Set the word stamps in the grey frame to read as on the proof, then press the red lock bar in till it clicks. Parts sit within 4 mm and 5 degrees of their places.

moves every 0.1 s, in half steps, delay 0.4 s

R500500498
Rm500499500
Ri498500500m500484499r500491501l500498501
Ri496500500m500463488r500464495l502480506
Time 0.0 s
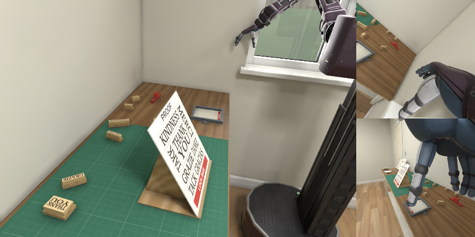C529 R598560587500600500404500528080t513490603i518589604m503590605r489590602l476588586e676479585

Ri496500500m501452468r502446473l505455497
Ri497500500m502463463r502455456l506448474
Rm502483472l504465460
Rr501496480
Rm500498494
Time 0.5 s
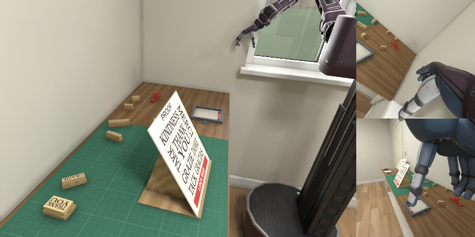C529 R598560588500600500404500528074t513490603i515589604m503564600r489567602l477577590e676479585

Rm500500496r500500498
Rr500501496l500500498 B502501502
B507505509
Rr500500498 B514511518
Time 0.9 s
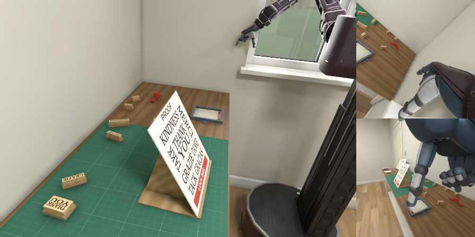C529 R598560588500600500404500528061t513489603i513589604m505537566r492533560l482532553e676479585

R493500495r500500499 B521517528
B529523537
B535528546
B540533554
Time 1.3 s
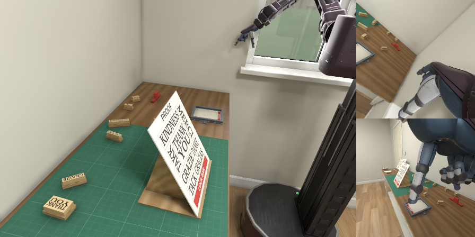C529 R595560586500600500404500527061t513489603i513589604m505537563r492534556l482532550e674479585

B544537560
B549541566
B552543569
B554546573
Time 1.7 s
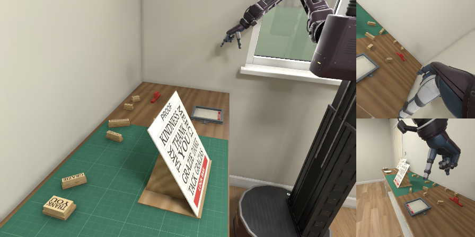C529 R569560569500600500401500516061t513489603i513589604m505537563r492534555l482532550e651479578

B556549576
B556549577
B557549577
B555547575
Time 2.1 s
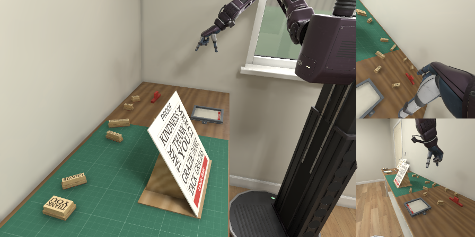C529 R531560534500600500400500497061t513489603i513589604m505537563r492534555l482532550e611479559

B553545572
B550542568
B546538562
B542535556
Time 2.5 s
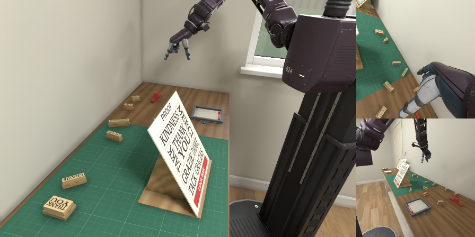C529 R496560485500600500403500475061t513489603i513589604m505537563r492534555l482532550e569479528

B537530549
B531525541
B525519533
B518514523
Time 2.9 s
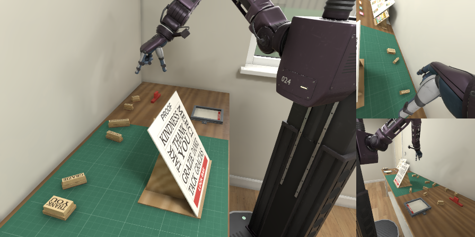C529 R474560438500600500410500457061t513489603i513589604m505537563r492534555l482532550e538479493

B510508513
hold
hold
hold
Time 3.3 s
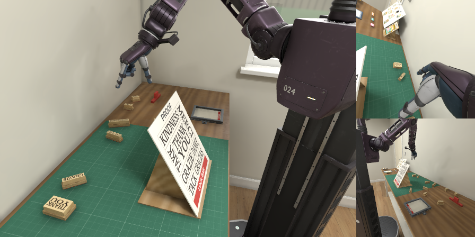C529 R466560409500600501415500447061t513489603i513589604m505537563r492534555l482532550e522479468

hold
hold
hold
hold
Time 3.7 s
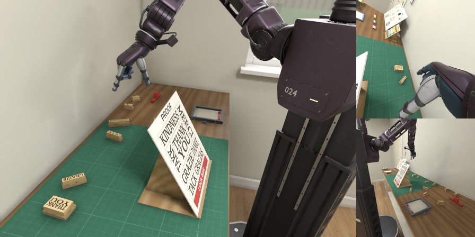C529 R466560406500600500416500446061t513489603i513589604m505537563r492534555l482532550e519479463

hold
R501502499
R501512499e500514500
R503530497e501532501
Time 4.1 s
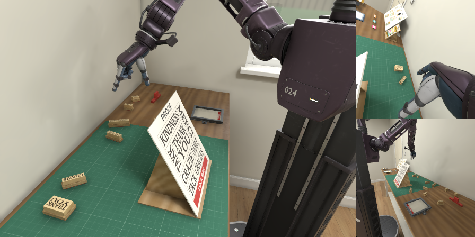C529 R466560405500600500416500446061t513489603i513589604m505537563r492534555l482532550e519479463

R501548499e500548503
R501556499e494556503
R501556499e494554503
R503550497e497550503
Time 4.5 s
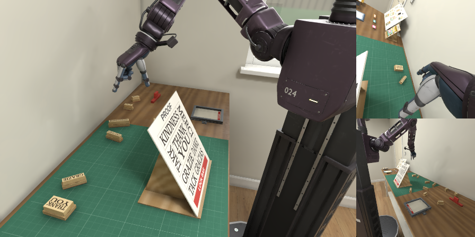C529 R466562405500600500416500446061t513489603i513589604m505537563r492534555l482532550e519480463

R503544497e501546501
R503536497e506540500
R501524499e508528497
Re506512500
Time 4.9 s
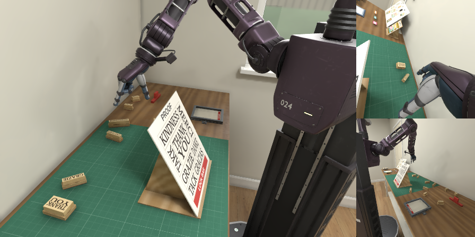C529 R466573406500600500416500446061t513489603i513589604m505537563r492534555l482532550e518490463

hold
hold
hold
hold
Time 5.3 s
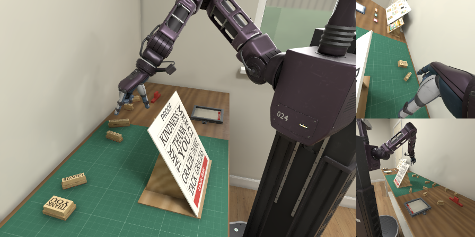C529 R466579405500600500416500446061t513489603i513589604m505537563r492534555l482532550e519498463

E498500
E485502
E461506
E428512
E396517
E368521
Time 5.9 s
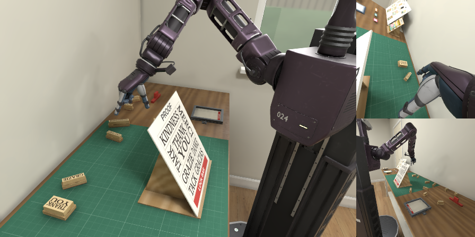C529 R466579405500600500416500446061t513489603i513589604m505537563r492534555l482532550e519498463

E349524
E340526
E342526
E355524
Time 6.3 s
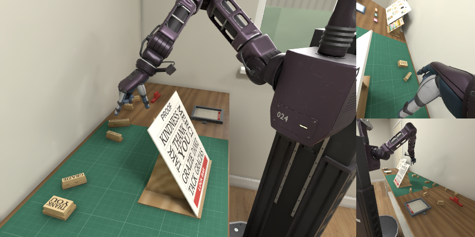C529 R466579405500600500416500446061t513489603i513589604m505537563r492534555l482532550e519498463

E376520
E406515
E442509
hold
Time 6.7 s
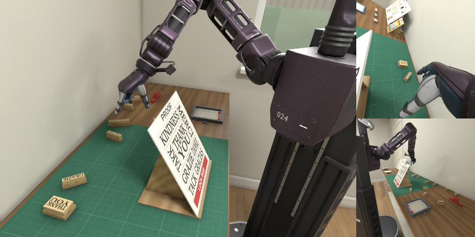C529 R466579405500600500416500446061t513489603i513589604m505537563r492534555l482532550e519498463

hold
hold
hold
hold
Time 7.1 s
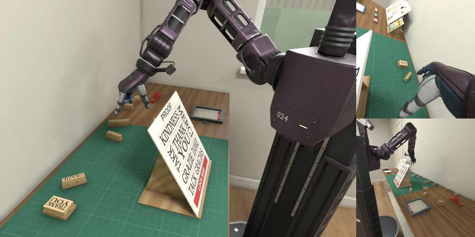C529 R466579405500600500416500446061t513489603i513589604m505537563r492534555l482532550e519498463

hold
R499504508500508500500t500504501i500496501
R493512522497516500500t500512501i500489501
R485524545493532497500t500511501i500487501
R477534568492548496500t500513500i500487500
R470542585490560497500t500511500i500487500
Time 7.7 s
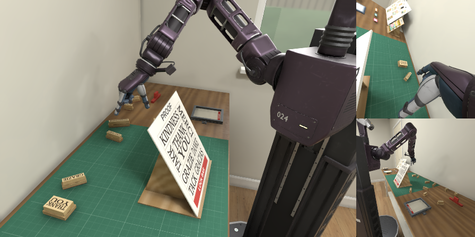C529 R466579405500600500416500446061t513489603i513589604m505537563r492534555l482532550e519498463

R468548594489566498500t500512500i500487500
R467552595487568499500t500503500i500498500e505562548
R466554598487570499500t500507500i500495500m500500498r500500499l500501499
R466556598488570501500t500502500m500500499r500499500l500501500
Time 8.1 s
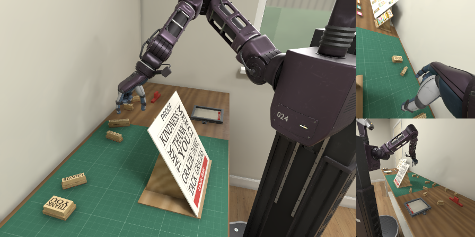C529 R463583413501600496407500464042t513501605i513575605m505537563r492534555l482532550e519504469

R468558596490570503500t500503500r500500501
R468560596491570504500t500504500m500500501r500500501
R468560596492570506500t500503500i500497500r500501500
R467562595491570509500t500506499i500494499m500500498r500500498l501500498
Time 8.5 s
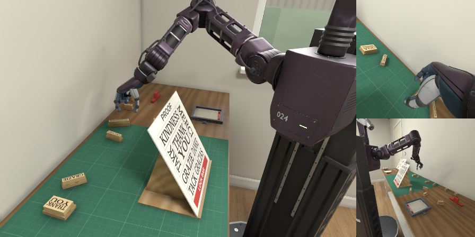C529 R456593432499599487400500509028t513510605i513566605m505537562r492534555l482533550e520516479

R467562595491570509500t500502500i500498500m500499500r500500499l500499500
R467564595493570510500i500501500
R467564595494568512500m500500501r500500501
R471560584495562511500
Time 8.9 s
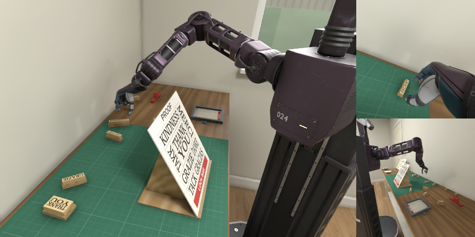C529 R449605451490598482415501553021t513515605i513562605m505537562r492534556l482533550e520529484

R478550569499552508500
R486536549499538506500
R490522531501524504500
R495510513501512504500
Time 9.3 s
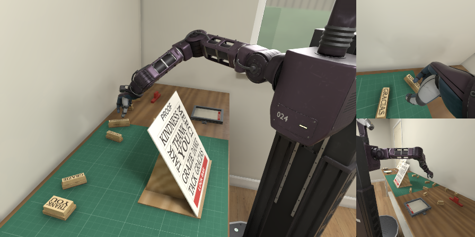C529 R442617470475596484448501585018t513517605i513561605m505536562r492534555l482532550e519546486

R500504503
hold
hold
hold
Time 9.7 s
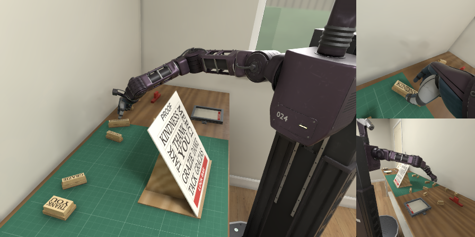C529 R438625481468594490473501596019t513517605i513561605m505537562r492534555l482532550e519561484

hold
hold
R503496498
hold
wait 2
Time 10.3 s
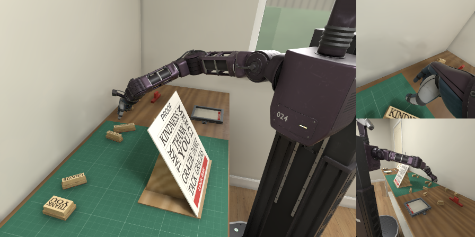C529 R438626482467594491475500597019t513517605i513561605m505537562r492534555l482532550e519562484

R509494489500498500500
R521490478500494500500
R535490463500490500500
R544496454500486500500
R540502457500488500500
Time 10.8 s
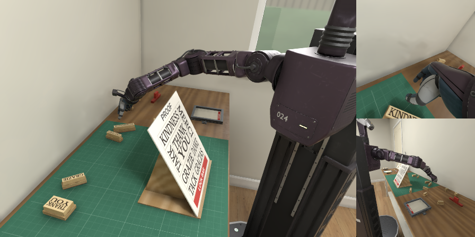C529 R438626482467594491474500597019t513517605i513561605m505537562r492534555l482532550e519562484

R530506469499492498500
R516504484499496498500
hold
hold
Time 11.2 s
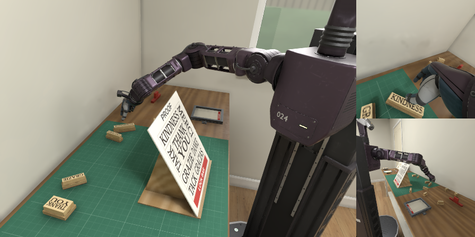C529 R444624475467594489469500595019t513517605i513561605m505537562r492534555l482532550e520554486

hold
R497512500
R496526501500498500500t500502500
R497536500t500506499i500495499m500500499r500500499l501501499
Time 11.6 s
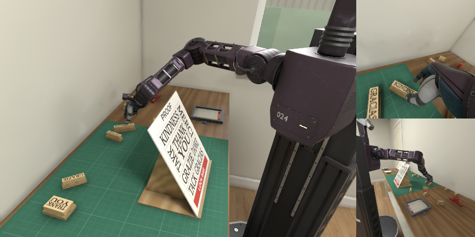C529 R448625472468594488465500594019t513517605i513561605m505537562r492534555l482532550e520551486

R499534498t500505500i500496500m500500501r499500500l501500500
R500526497r500500501
R502518499t500499500i500501500m500500501r500500501
Rt500505499i500496499m500500499r500500499l500500499
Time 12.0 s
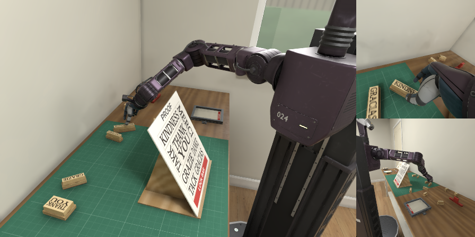C529 R447628472468594487465501594019t513517605i513561605m505537562r492534555l482532550e520554486

Rt500501500i500498500m499500500r500500499l500501500
Rt500504500i500497500m500500499l500500499
Rm500500501r500500501l500500501
Rt500503500i500497500
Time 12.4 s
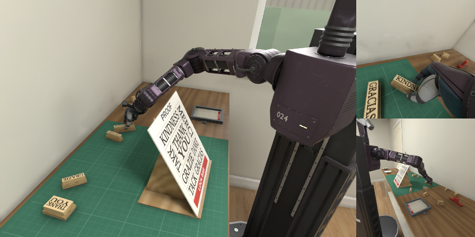C529 R447633472468594487464501593012t513522604i513558605m505537563r492534556l482533550e521561486

Rt500504500
Ri500497500
Rt500499500i500497500
Rt500503499i500497499m500500499r500500499l500500499
Rt500505498i500495498m500500497r500500497l501500498
Rt500506498i500497499
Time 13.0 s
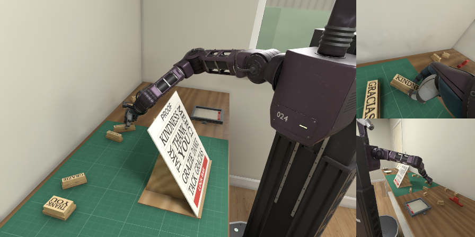C529 R447634472468594487464501593006t513527604i513554605m505537563r492534556l482533550e521561486

Rt500507498i500496499m500500497l501500498
Rt501506499m500500497r500500498l500500498
Ri501495499r500500498l500500498
Rt500504499m500500497r500500498l500500498
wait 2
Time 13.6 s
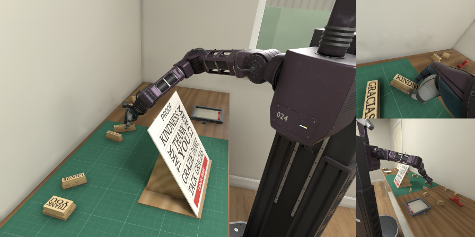C529 R447634472468594487464501593004t513528604i513553605m505537560r492534553l483533548e521561486

R500494497t500505499r500501499l500501499
R500486497
R502474499
R503462500
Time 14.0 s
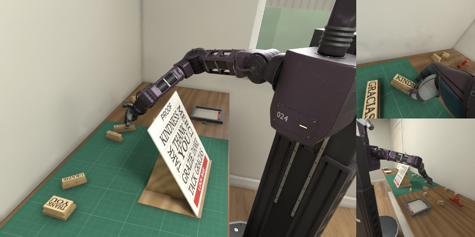C529 R447634472468594487464501593005t513527604i513553605m505537556r492533551l482533546e521561486

R512444506500496500500
R524434513501490502500
R550446526503482500500
R575470540502476499500
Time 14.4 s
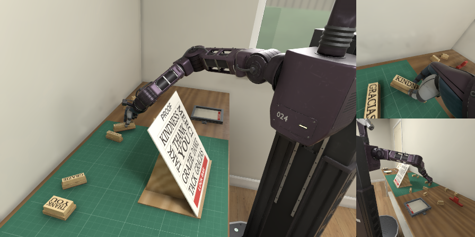C529 R447631472468594487464501593004t512528604i513553605m505537556r492534550l482534545e521559486

R595484555500470497500e540406504
R606490563499466498500e570440529
R608492563499464498500e589462542
R610494562499464498500e602478548
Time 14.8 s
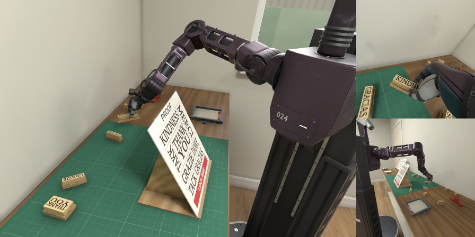C529 R453620475468594486456499590004t512528604i513553605m505537556r492534550l482534545e518535484

R610496562500464497500e622494551
R608498563502464499500e642510552
R608500563502464499500e662528545
R607502561502464499500e670544532
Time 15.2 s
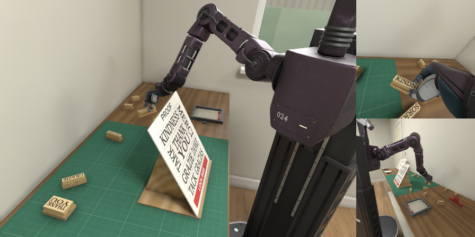C529 R473618487473594478437500578004t512528604i513553605m505537556r492534550l482534545e530521488

R609504560499464498500
R605506558499464498500
R599506557500464500500e622562489
R594508553499466498500e580548488
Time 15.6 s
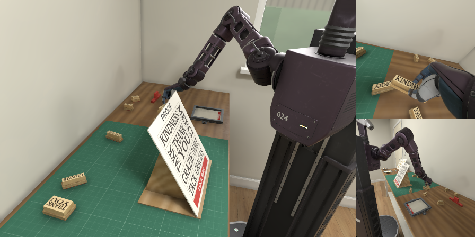C529 R494618499479594473420499560004t512528604i513553605m505537556r492534550l482534545e556521497

R588510548499470498500t502505499r500501499e543528492
R576514542500472500500e515514497
R556516531501478502500e501514502
R534520520501486502500e500524503
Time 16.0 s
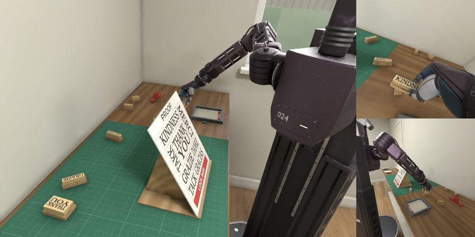C529 R515619511486594469408500539004t512528604i513553605m505537556r492534550l482534545e586533498

R517514510502494499500
R507506503
hold
hold
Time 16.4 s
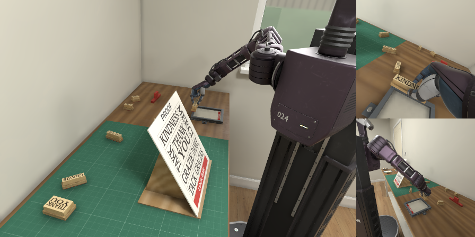C529 R529622519492594466403500523004t514528605i513553605m505537556r492535549l482534545e593538497

hold
hold
hold
R498500497t499505499
hold
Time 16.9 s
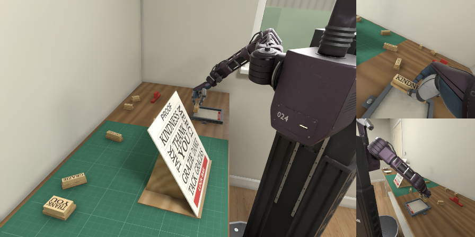C529 R531624520493594467402500522004t514528605i513553605m505537556r492535549l482534545e593540497

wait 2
R506502501496496501500
R511506505493494500500
R510512503
R503516500
